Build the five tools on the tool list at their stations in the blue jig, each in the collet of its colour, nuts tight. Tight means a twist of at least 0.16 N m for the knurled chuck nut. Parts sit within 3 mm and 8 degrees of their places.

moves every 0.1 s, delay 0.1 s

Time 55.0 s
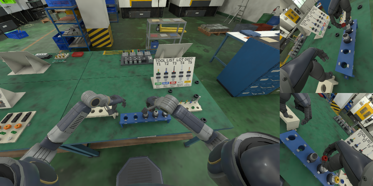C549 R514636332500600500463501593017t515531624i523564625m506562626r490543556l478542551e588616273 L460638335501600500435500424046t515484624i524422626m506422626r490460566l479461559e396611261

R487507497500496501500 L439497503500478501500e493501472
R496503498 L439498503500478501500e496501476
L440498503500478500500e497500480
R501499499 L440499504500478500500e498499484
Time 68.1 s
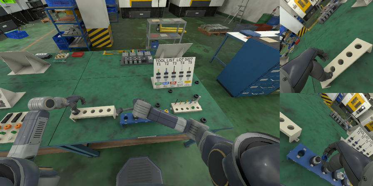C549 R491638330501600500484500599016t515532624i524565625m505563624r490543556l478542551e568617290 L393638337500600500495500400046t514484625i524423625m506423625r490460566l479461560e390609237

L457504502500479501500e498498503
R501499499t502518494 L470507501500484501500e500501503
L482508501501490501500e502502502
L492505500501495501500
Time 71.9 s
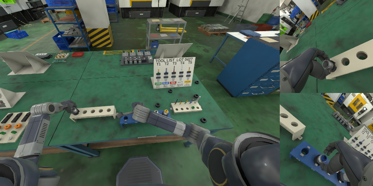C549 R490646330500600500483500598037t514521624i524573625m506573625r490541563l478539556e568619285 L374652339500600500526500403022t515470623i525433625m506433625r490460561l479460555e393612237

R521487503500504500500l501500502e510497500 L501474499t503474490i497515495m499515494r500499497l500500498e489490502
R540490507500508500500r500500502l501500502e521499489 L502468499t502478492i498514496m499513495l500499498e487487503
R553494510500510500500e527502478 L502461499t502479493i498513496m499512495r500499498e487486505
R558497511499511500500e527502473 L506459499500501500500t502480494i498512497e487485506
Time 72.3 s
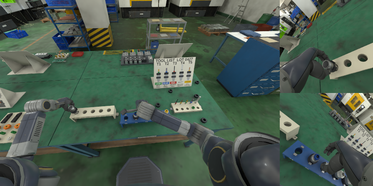C549 R499641331500600500489500599038t515520624i524573625m506573625r490541565l479539559e574619283 L374643339500600500526500403023t515471624i524433625m506433625r490459558l478460552e390609238

R559498512499512500500e524501473 L523467497500508500500t502481494i498511497m500511496r500499499l500499499e491490503
R559498512500512500500e522499474 L542476495500515500500t502479493r500499499e497496500
R559498512500512499500e520498476 L552484493500520500500e499499500
R560497512500512499500e517496478 L554489493500523500500e500500501
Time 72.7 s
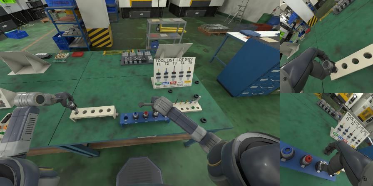C549 R525640337499600500507500600038t515520624i524573625m506573625r490541566l479539560e585619271 L384630338500600500514500401023t515472624i524433625m506433625r490458556l478458551e386605239

R559499512500512500500e515496480 L555492493500525500500t503477492i498512496m500512495r500499499e500500504
R558501513500513500500e513496482 L556493493500526499500t503476492e499499508
R557508513500513500500e510497483 L556495493500525499500e499498511
R556515512500512499500e507498483 L555496493500525500500i497513496e499498515
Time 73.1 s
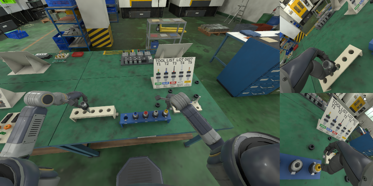C549 R551640343500600500526500597038t515520624i524573625m506573625r490541566l479539560e591618261 L407626335499600500477500403023t515472624i524433625m507433625r490457556l478458551e386605240

R557517511501512499500e505499485 L555496493500525500500e499498519
R556517511501512500500e505498490 L555496493500525499500e500497523
R555517511500512500500e505497495 L555497493500525499500t503475491m499513495e501496526
R555517511500513500500e505496499 L555499493500525500500e503496529
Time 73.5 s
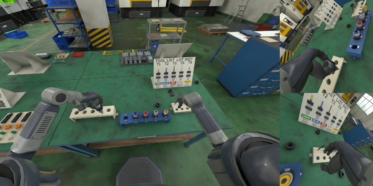C549 R576647349500600500543500590038t515520624i524573625m506573625r490541566l479539560e594617254 L432625333499600500441500419023t515472624i524433625m507433625r490457556l478458551e386604248

R555517512501513499500e505495503 L555500493500524500500e506496532
R554517511501512499500e506494506 L553501493500524499500e509496534
R549516510500512500500e506494509 L548503494500525499500e510496533
R541514508501512500500e504495512 L540505494500524500500e511496531
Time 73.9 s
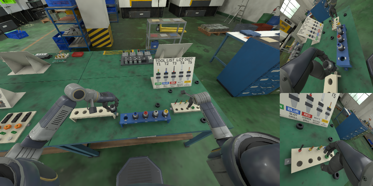C549 R600656354500600499560501580038t515520624i524573625m506573625r490541566l479539560e596615255 L456626330499600500415499447023t515472624i523433625m506434625r490457556l478458551e388602262

R529512506501509499500 L528507495500518500500e510498522
R518510503501506499500 L517508497500512499500e508500513
R507505500 L507504498e504501505
R501501499 L501499498e501500501
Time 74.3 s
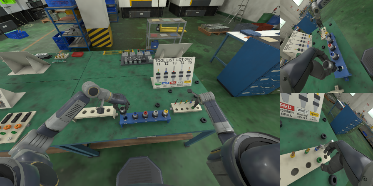C549 R614662357499600500570500571038t515520624i524573625m506573625r490541566l479539560e597613258 L470630328499600500404499474023t515472624i523433625m506434625r490457556l478458551e392601271

hold
hold
hold
hold
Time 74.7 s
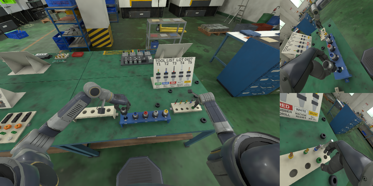C549 R615662357500600500571500571038t515520624i524573625m506573625r490541566l479539560e598613259 L471631328500600500403500474023t515472624i523433625m506434625r490457556l478458551e393602272

R498499499 L499498499
L498499498
R498499498
hold
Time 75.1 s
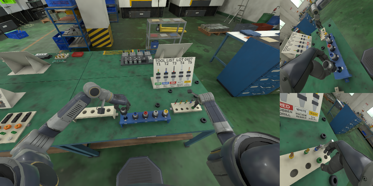C549 R614662357500600500571500571038t515520624i524573625m506573625r490541566l479539560e597613259 L470631328500600500403500474023t515472624i523433625m506434625r490457556l478458551e393602271

L499497499
hold
R500503499t501503500i499500500m500499500 L500502499
R500512500499500500500t501514498i499495500m500494499r500500498l500501499 L500511499
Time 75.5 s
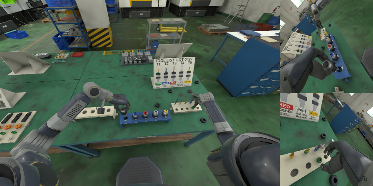C549 R614663357500600500571500571038t515520624i524573625m506573625r490541566l479539560e597613258 L470631328500600500403500474023t515472624i523433625m506434625r490457556l478458551e393602271

R500518499t501503500i499499500m500498500r500499500l500501500 L500522499500499500500
R500519499t501514497i499493499m500493498r500500498l500500498 L499534499
R499517499t500495501i500500501m500501501r500500501l500500501 L499533498e505512489
R499512499 L500521498
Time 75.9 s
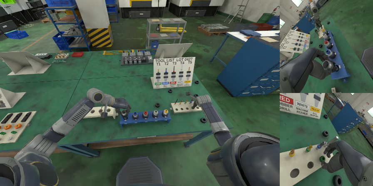C549 R614671357500600499571501571022t516531623i523568624m506568624r490540565l479539558e595614259 L470644328500600500404499473023t515472624i523433625m506434625r490457556l478458551e395607267

R500506498l500500501 L500509499
R500502498
hold
L499498498
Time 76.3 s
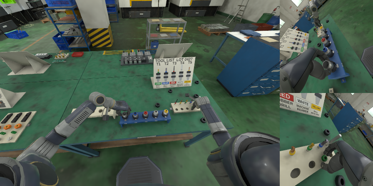C549 R614673357500600499571501571031t515524624i523570626m506570626r490541566l479539560e594615259 L470648328500600500404500473023t515472624i523433625m506434625r490457556l478458551e396609265

hold
hold
L500498499
L501499499
L501502498t502476491m500512495
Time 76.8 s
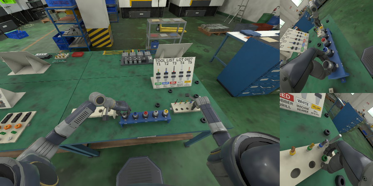C549 R614673357500600499571501571031t515524624i523570626m506570626r490541566l479539559e594615259 L470648328500600500404500473023t515472624i523433625m506434625r490457556l478458551e396609265

L500505498
L499507499
L499507499
hold
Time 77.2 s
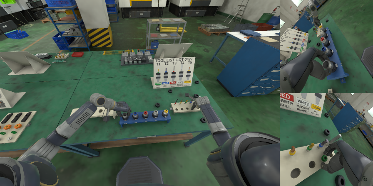C549 R614673357500600499571501571031t515524624i523570626m506570626r490541566l479539559e594615259 L470651328500600500404500473023t515472624i523433625m506434625r490457556l478458551e397610264

Lt502475491i498514496
hold
Lt502474491
Rt500504500i500494500m500495500 L500500499t501480494i499510497m500510496
Rt500505500 Lt500493498i500504499m500503499
Ri500493499m500494499 Lt500501500i500499500m500499500
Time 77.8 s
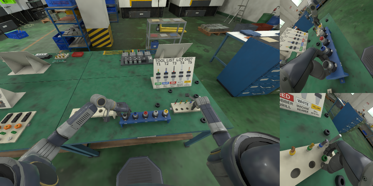C549 R614673357500600499571501571030t515524624i523569626m506569626r490541566l479539559e594615260 L470652328500600500404500473023t515472624i524433625m506434625r490457556l478458551e397610264

Rt500504500m500495499 L499500498t500502500i499497500m500498500
Rt500499500m500499500 Lt500503500i499496500m500497500
Rt501512497i499493498m500495498r500500499l500500499 Lt500504500i500496500m500496500
Rt502525491i498487496m499490495r500500497l501500497 Lt500507500i500494500m500493500r500502504l501502504
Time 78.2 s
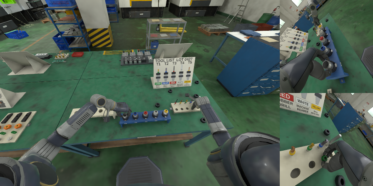C549 R614673358500600499571501571021t515528624i524564625m506563625r490541566l479539559e594615260 L470652328500600500404500473028t515474624i523430625m506431625r490457556l478458551e397610264

Rt503531488i498484495m499487494 Lt500505500i500497500m500495500r500501503l500501503
Rt503527489r500500497 Li500498500r500502507l501502506
Rt503523492i498485495m500490496r500500497l501500498 Lm501500500r500501504l500501503
R499497499t502514495i498488496m500494498l500500498 L500499499l500500503
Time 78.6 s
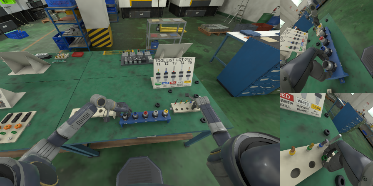C549 R614673358500600499571501571016t515532623i524564626m506561624r490540563l479539557e594615260 L470652328500600500404500473040t515480624i523426625m506425625r490459559l478460554e397610264

R499488499t502512497i498490497m500495499r500500497l500500498 L500495499r500500502l500500502
R497478498t501510497i498491497m500496499r499500497l500500498 L499490499
R483475495500497500500t501509497m500497499l500501498e503499495 L499485499r500500502
R466476492500494500500t501508498i498493498m500498499r500501497l500501498e500502492 L496481498r500500502l500500501
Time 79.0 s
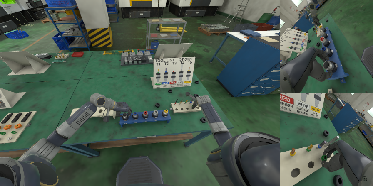C549 R614669357500600499571501571017t515531624i524563626m506561624r490540560l479539554e595615259 L470650328500600500404500473040t515481624i524426625m507425625r490459563l478460558e396610264

R454477490500492500500i498492498r500501498l500501498e495505492 L479474491
R449477489500490500500t502512497i498491498m500497499e493506493 L460468484500499500500r500500502
R446478487500490500500t502514496i499490497m500496498r500501499l500501499e494505496 L450469480
R446478487500490500500l500501499e495504500 L447473478500499500500l501501501
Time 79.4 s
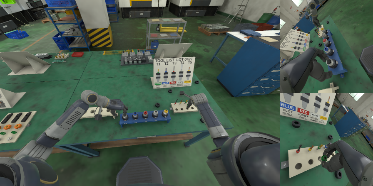C549 R595658354500600500562500579017t515530624i524563626m506561624r490541557l478541552e593617255 L461639325500600500404500473040t515481624i524426625m507426625r490460565l478460559e391606260

R447478488500489500500t502513497r500501499e495503505 L445477478500498500500
R447478489499489500500t502512496i498491497m501497499r499501499e496502509 L445478478
R448478489499490500500e496500514 L445479478499499500500
R448479488500490500500e496500517 L444480478499498500500
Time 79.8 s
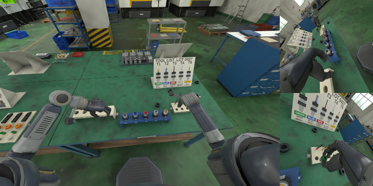C549 R572649349501600500548500588017t515530624i525563626m506561624r490542556l478542551e591619256 L438628316500600501404500471040t515481624i524426625m507426625r490460566l479461560e384602244

R448479488500490501500t502511497m500498499r500501500e495499521 L444482478
R448479488499490501500t502513497m500497499e493498526 L445484478499499500500
R447482488499490500500e490497530 L449488480499499500500
R446487488500490500500t502514496i498490497m500496499e487498531 L456493482500498501500
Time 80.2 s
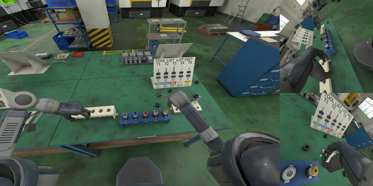C549 R548639344500600500534500594017t515530624i524563626m506561624r490543556l478542551e589618265 L413620307500600501405501468040t515481624i524426625m507426625r490460566l479461560e381597231

R446490488500489500500e484498531 L468499487
R446493488500489501500t502512497i498491497m500497499e480498531 L479504491
R445497487500490501500e476497530 L490503495499500500500
R445499487500490500500t502511497e473496529 L498501498
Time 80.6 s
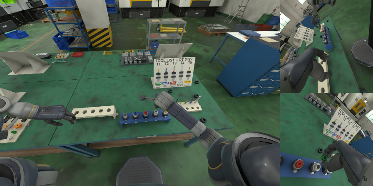C549 R524634339501600500518500598017t515530624i524563626m506561625r490543556l478542551e582617279 L398619301500600501406500467040t515481624i524426625m507426625r490460566l479461560e381595225

R445499487500490500500t502510497i498492497m500498499e470494528
R445499487500490501500e467493527
R444499487500489501500e465492525
R446500487500489501500t502512496i498491497e464491522
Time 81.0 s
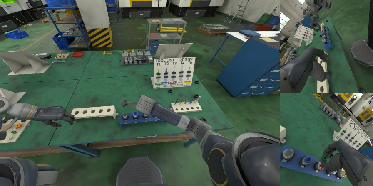C549 R499635334501600500503500600017t516530624i524563625m506561624r490543556l478542551e568615292 L397620300500600500406500467040t515481624i524426625m507426625r490460566l479461560e381595225

R452504488500490501500t502514496i498490497m500497499e469493515
R460508490500490501500t502515496i498489497m500496499e475495509
R471509493500492501500t502516495m500495498
R482508495501495501500i498488496
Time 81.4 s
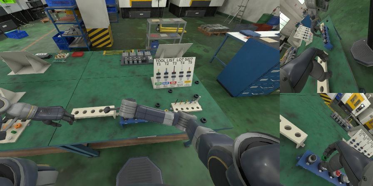C549 R477636329501600499487501599017t516530624i523563626m506561625r490543556l478542551e554611300 L398620300500600500406500467040t515481624i524426625m507426625r490460566l479461560e381595225

R492504497t501514496
R499501498t501513496i499489496m500496498
Rm500497499
Ri499490497
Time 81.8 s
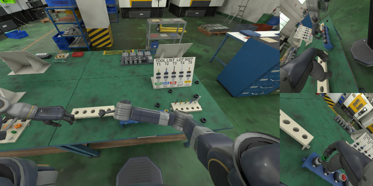C549 R471639328500600500483500599017t516530624i523563625m506561624r490543556l478542551e551611300 L398620301500600500406500467040t515481624i524426625m507426625r490460566l479461560e381595225

hold
hold
R502499499 L502499499
R503499499
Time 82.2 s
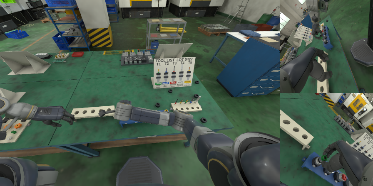C549 R471639328500600500483500599017t515530624i524563625m506561625r490543556l478542551e551611300 L398620301500600500406500467040t515481624i524426625m507426625r490460566l479461560e381595225

Rt502512497m500497499
L502499499
hold
Rt502512497
